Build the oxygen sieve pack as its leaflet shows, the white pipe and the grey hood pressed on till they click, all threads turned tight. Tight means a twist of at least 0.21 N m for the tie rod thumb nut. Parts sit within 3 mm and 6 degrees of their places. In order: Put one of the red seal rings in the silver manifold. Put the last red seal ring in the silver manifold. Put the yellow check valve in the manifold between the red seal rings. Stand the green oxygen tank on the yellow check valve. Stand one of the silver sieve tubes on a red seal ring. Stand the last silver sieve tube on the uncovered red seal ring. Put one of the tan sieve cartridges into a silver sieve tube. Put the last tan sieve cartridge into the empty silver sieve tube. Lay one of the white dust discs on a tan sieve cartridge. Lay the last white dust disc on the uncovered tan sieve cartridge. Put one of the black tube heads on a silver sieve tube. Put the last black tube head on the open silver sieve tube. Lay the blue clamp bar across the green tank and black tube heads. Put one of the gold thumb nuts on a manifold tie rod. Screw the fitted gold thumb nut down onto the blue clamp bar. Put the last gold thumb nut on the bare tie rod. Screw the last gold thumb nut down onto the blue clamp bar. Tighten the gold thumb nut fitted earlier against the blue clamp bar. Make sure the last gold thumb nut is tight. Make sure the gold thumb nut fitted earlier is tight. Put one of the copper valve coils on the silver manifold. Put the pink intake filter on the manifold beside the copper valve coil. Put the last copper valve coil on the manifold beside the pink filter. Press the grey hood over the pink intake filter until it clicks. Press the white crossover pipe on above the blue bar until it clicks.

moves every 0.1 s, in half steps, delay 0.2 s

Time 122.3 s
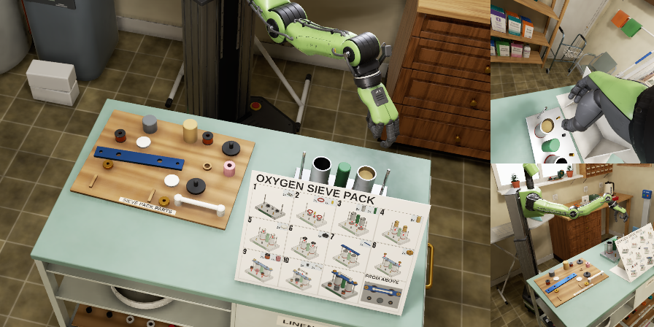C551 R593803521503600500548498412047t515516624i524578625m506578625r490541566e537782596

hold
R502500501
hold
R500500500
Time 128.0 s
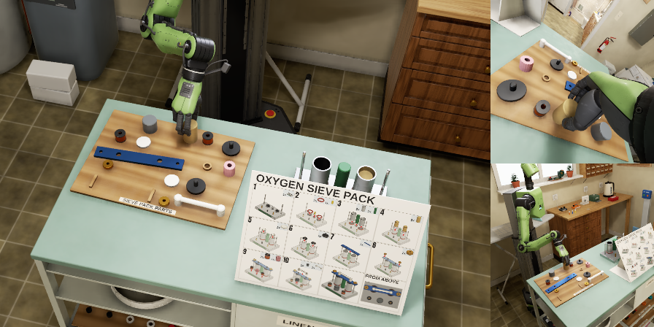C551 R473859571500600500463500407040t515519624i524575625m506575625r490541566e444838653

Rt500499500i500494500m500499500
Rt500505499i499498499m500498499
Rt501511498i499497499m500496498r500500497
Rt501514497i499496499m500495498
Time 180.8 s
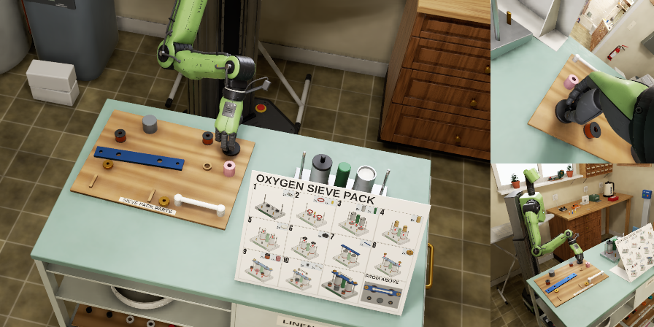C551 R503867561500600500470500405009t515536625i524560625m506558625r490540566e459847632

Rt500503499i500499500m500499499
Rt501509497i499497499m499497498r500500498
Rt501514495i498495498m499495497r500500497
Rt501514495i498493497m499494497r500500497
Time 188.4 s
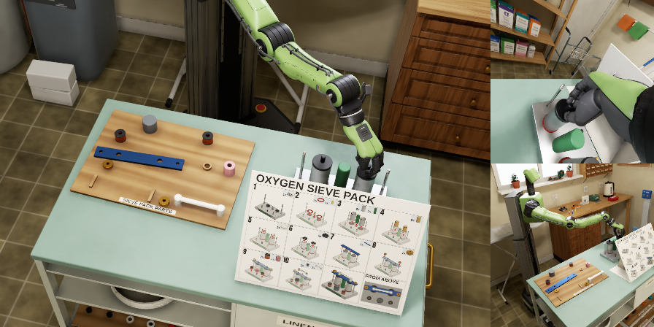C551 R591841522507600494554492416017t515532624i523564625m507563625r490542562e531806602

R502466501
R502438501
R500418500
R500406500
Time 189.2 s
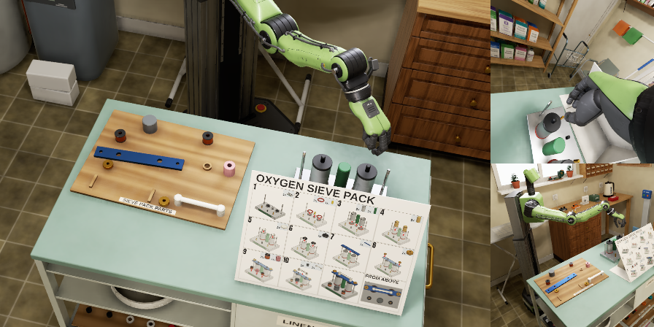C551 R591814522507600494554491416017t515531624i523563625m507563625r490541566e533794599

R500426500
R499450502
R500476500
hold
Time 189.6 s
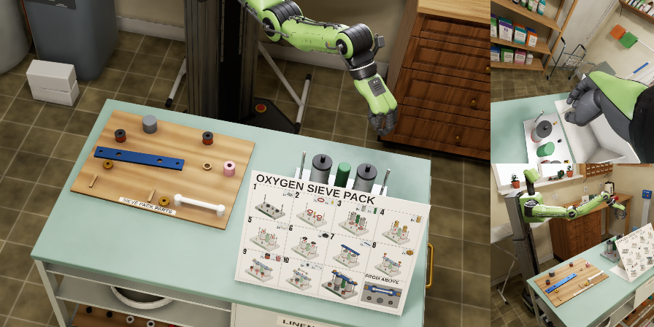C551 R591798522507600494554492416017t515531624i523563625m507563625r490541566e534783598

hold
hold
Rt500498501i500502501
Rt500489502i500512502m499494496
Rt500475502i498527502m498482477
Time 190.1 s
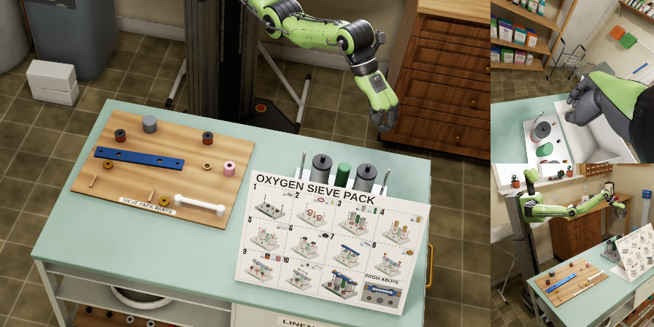C551 R591798522507600494554492416017t515531624i523564626m507563625r490541566e534782597

Rt500465499i496535499m499483462
Rt500468497i492529496m500492461
Rm501499475
hold
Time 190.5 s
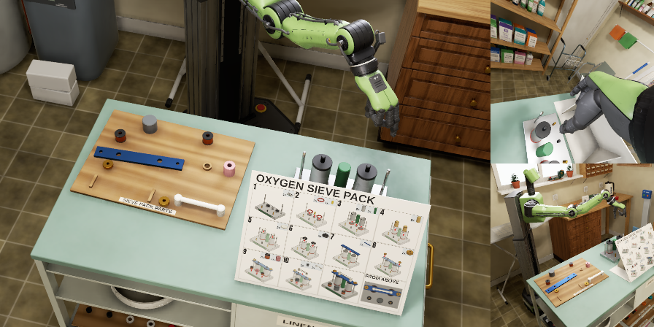C551 R591798522507600494554492416061t515496625i519601626m505544586r490541566e534782597

Rm501499496
hold
hold
hold
B500500498
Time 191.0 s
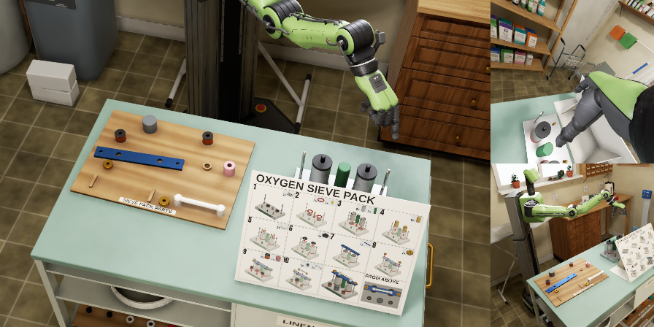C551 R591798522507600494554492416071t515488623i515604624m507544575r490541566e534782597

B500500493
B500500483
B500500471
R496500500 B500500460
B500500451
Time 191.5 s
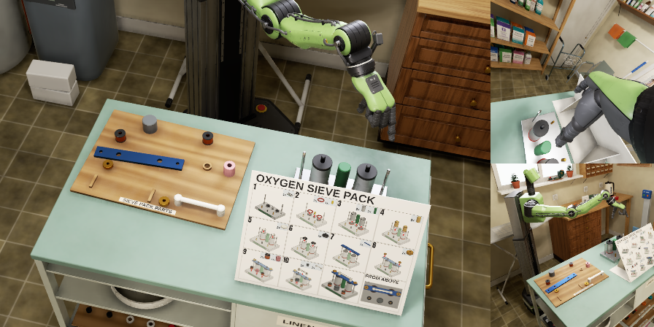C551 R586798520507600494551492415071t515488623i515604624m507544575r490541566e529782597

R496500499 B500500443
B500500435
B500500429
B500500424
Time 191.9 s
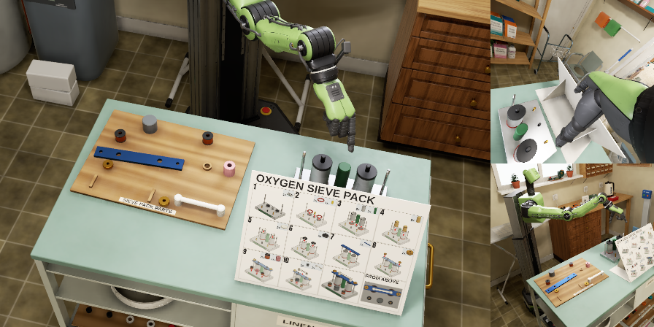C551 R556798510505600493538492408071t515488623i515604624m507544575r490541566e511782595

R497498501 B500500421
B500500418
R499500502 B500500418
B500500418
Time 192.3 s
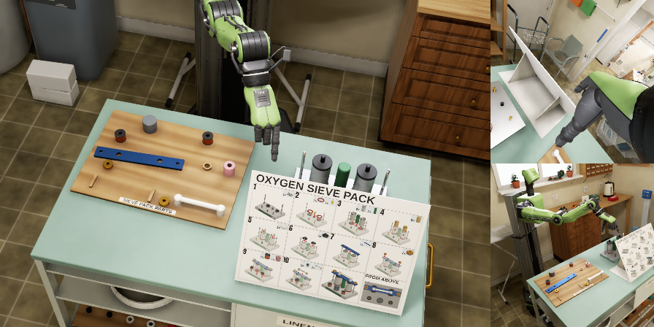C551 R511798505504600492516492402071t515488623i515604624m507544575r490541566e486782598

B500500422
B500500426
B500500431
B500500438
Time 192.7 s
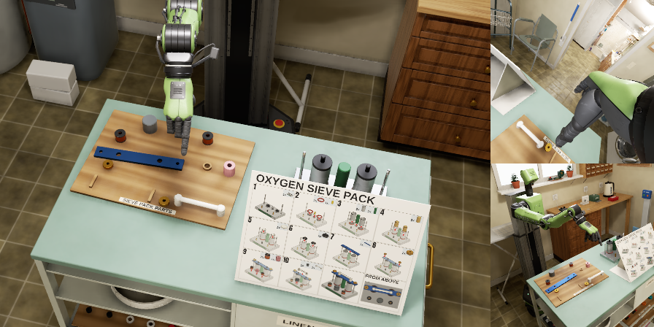C551 R464798510502600491493492401071t515488623i515604624m507544575r490541566e461782606

B500500446
R503500499 B500500454
B500500464
B500500475
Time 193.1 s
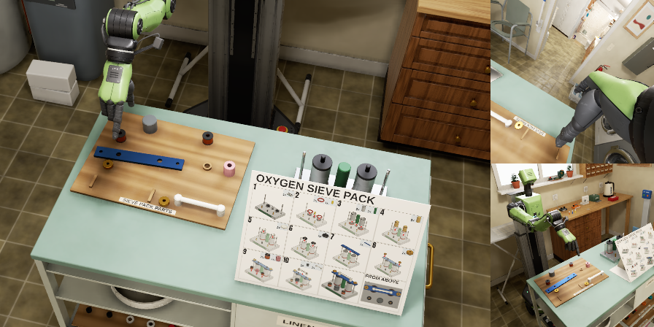C551 R430798522500600491475492403071t515488623i515604624m507544575r490541566e446782616

B500500487
R503500497
hold
hold
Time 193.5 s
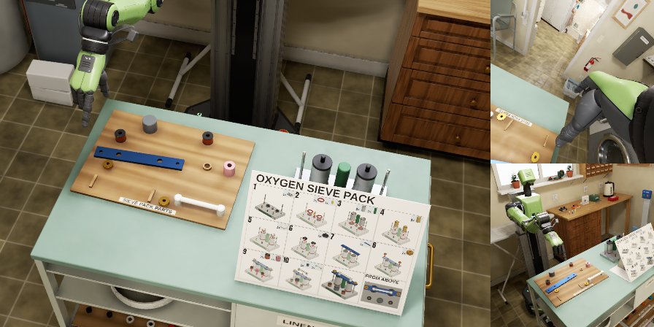C551 R419798527500600491469492405071t515488623i515604624m507544575r490541566e441782619

hold
hold
R508510507t500508501i500497501
R516524515500498500500t500515501i500488501
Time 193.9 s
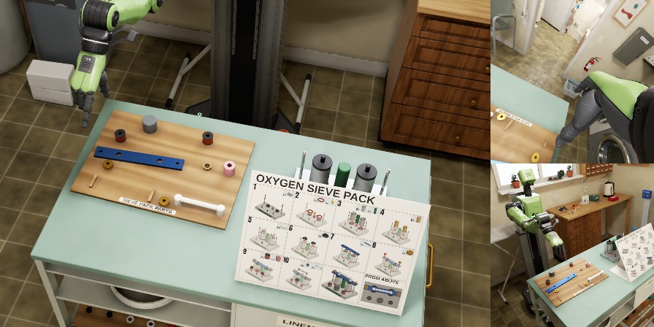C551 R420798527500600491469492405071t515488623i515604624m507544575r490541566e442782619

R521550523502496501500t500515499i500488501
R522570526t500512493i500489496
R524586527503496499500t501512486i500489488
R522590526504496500500t501510485i501488483
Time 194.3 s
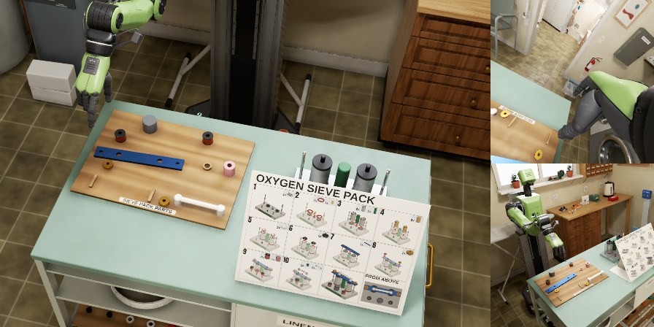C551 R423805530500600491471492405049t515504623i515592625m507544575r490541566e443796621

R521590523504496500500t500504491i501492487
R521590523504496500500t500503495
R521588523504494500500t499502499i499500501m500500499
R519590523504494500500t500506499i500497499m500500497r500500499
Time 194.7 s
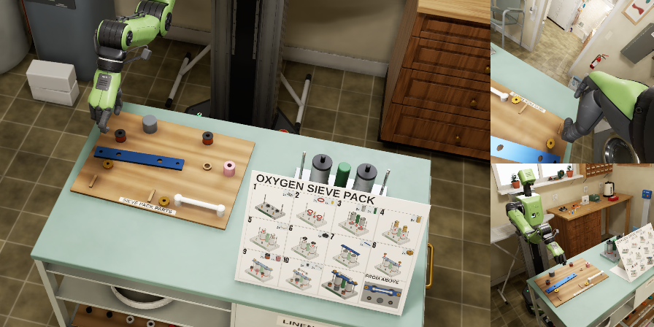C551 R427824535500600494474494404031t516515608i516577608m507544575r490541566e446812626

R519590523504494500500t500501499i500499499m499500500r500500501
R521590523504494500500m500500501
R521588523503494499500
R521588523502494501500t500499500
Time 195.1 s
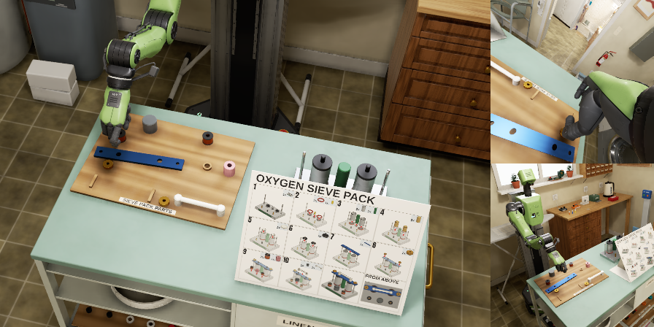C551 R431843541500600497478497403027t516518607i516576608m506544574r490540566e450824633

R522588526504494501500
R522584526504494500500
R522568526
R520550525500496500500
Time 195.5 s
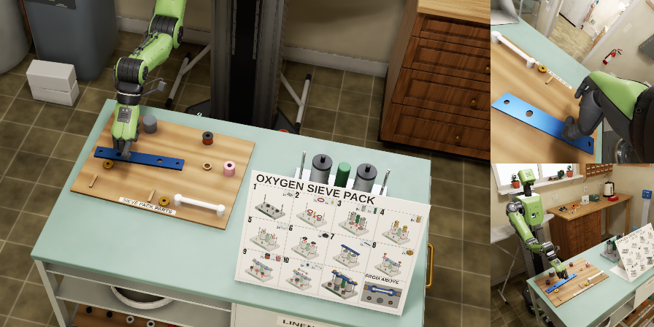C551 R435861546500600499482499402028t516517607i516576607m507544574r490541566e453834640

R513526516
R507508505
hold
hold
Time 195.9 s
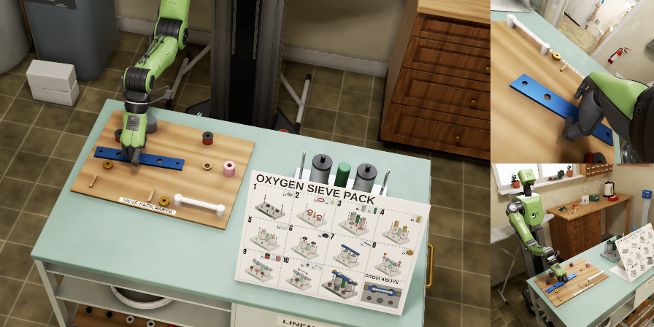C551 R439870550500600499484499401028t516517607i516576607m507544574r490541566e455838644

hold
hold
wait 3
R497510501
R494520504
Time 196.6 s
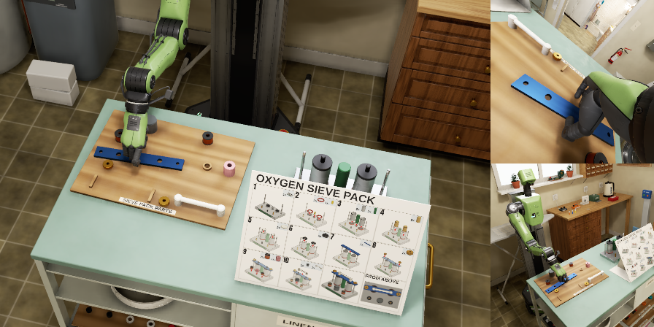C551 R439870550500600500484500401028t516517607i516576607m507544574r490541566e455838644

R494528504
R497526501
R500516500500500500500
hold
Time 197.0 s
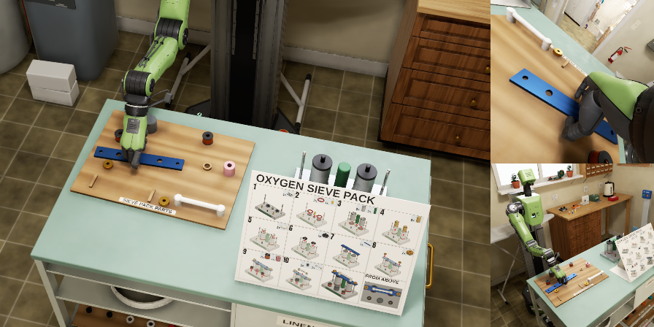C551 R438875550500600500484500401028t516517607i516576607m507544574r490541566e455839645

hold
hold
Ri500501500
R500502500
R500504500
hold
hold
Rt501505500i501495501
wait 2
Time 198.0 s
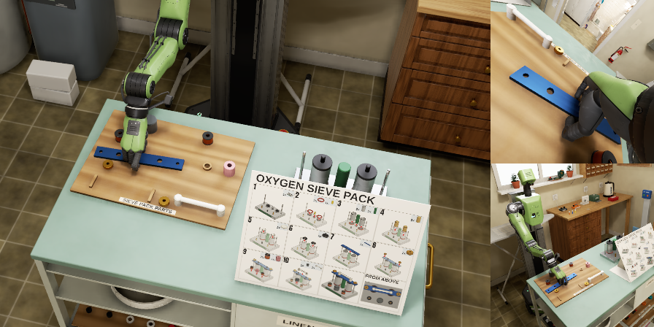C551 R438875550500600500484500401028t516517606i516577607m507544574r490541566e455839645

Rt500502500i500495500
Rt499497500i500495500
Ri500495500
Rt500501499i500498499r500500499
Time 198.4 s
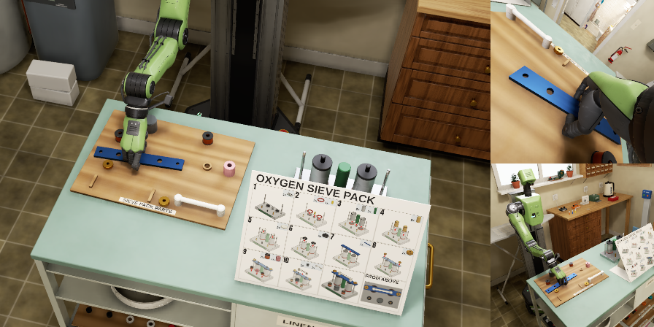C551 R438875550500600499484499401021t517522607i517571607m507544574r490541566e455839645

Rt501508498i501494497m500500497r500500497
Rt501513497i502490496
Rt501512497i502489495m500500497r500500497
Rt501514496i502486495m500500497r500500497
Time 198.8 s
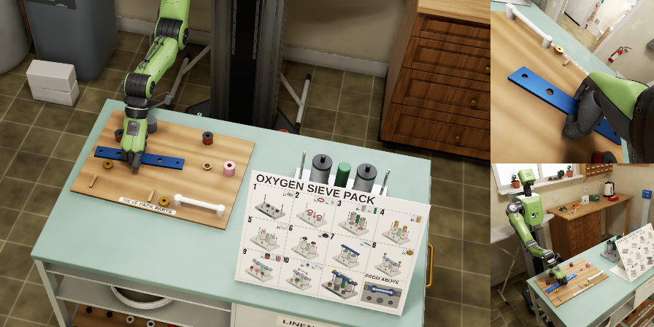C551 R438876550500600500484500401020t516522606i517569607m507544573r490541564e455839645

Rm500500497r500500497
Rm500500497r500500497
Rm500500497r500500497
hold
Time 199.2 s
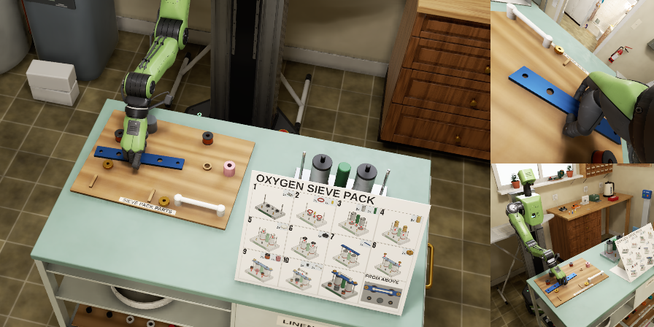C551 R438875551500600500484500401019t516522607i517569607m507544569r490541561e455839645

R500490500m500500497r500501497
R500466500
R499434497i503485493m500500497
R499408497m500501498r500501499
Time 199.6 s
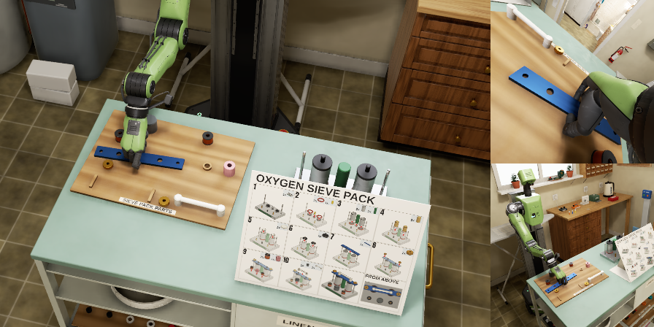C551 R438875551500600500484500401019t516523607i517569608m507544565r490541557e455839645

R500398500
R500396500
R500398500
R503396499
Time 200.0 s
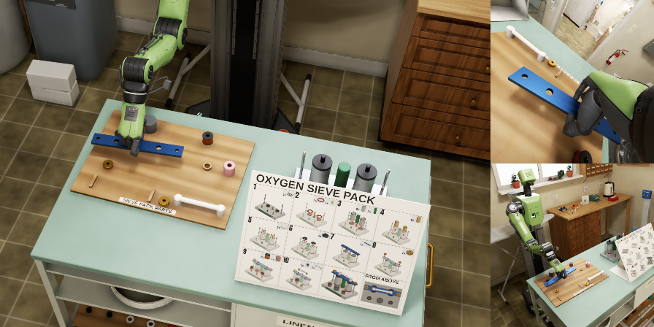C551 R438856551500600499484499401019t516522607i518569608m507545563r490542556e454834640

R503404499
R500418500
R500444500
R500472500
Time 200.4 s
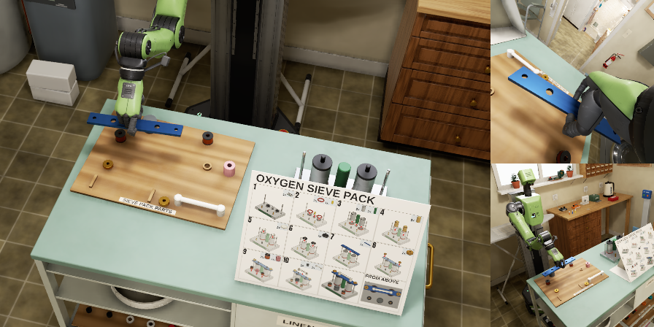C551 R438836550500600499484499401019t516523607i518569608m507545563r490542556e453826634

hold
hold
R502500501500500500500
B500500503
B500500510
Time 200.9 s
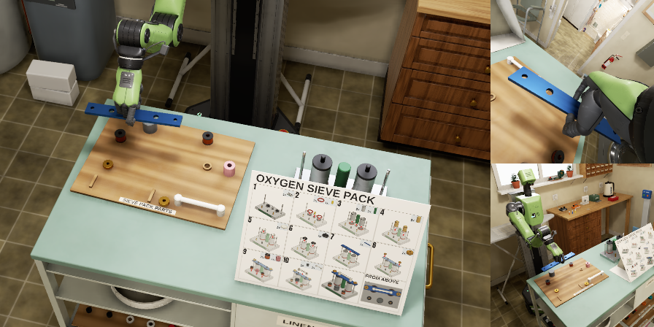C551 R438830550500600500484500401019t516523607i518569608m507545563r490542556e452824632

B500500519
B500500526
B500500533
R503498499 B500500540
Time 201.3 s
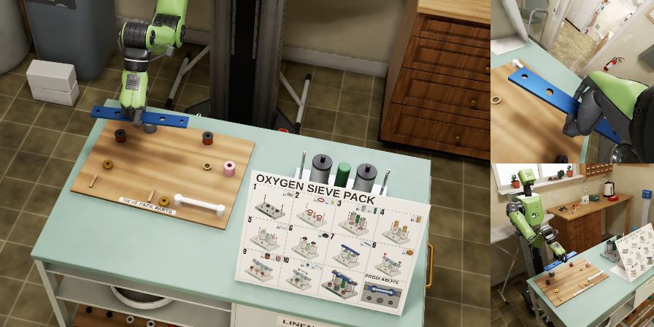C551 R445830547500600500489500401019t516523607i518569608m507545563r490542556e456824630

B500500548
B500500554
B500500559
B500500564
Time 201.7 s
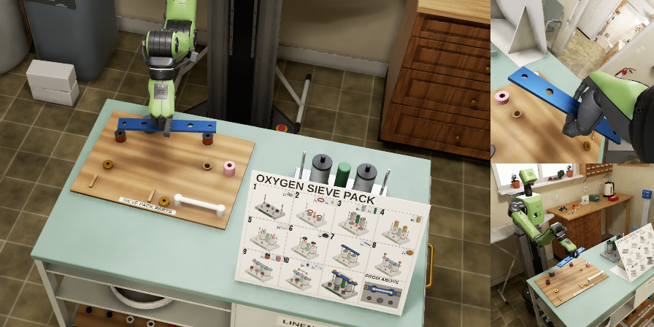C551 R468830540501600500502500400019t516523607i518569608m507545563r490542556e467824623

B500500570
R502498501 B500500574
B500500577
B500500581
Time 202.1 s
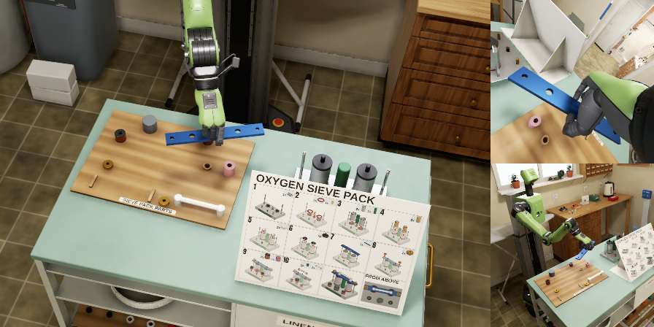C551 R501830535501600500522500403019t516523607i518569608m507545563r490542556e484824616

R502498501 B500500584
R502498501500498500500 B500500585
B500500586
R499498502500500500500 B500500587
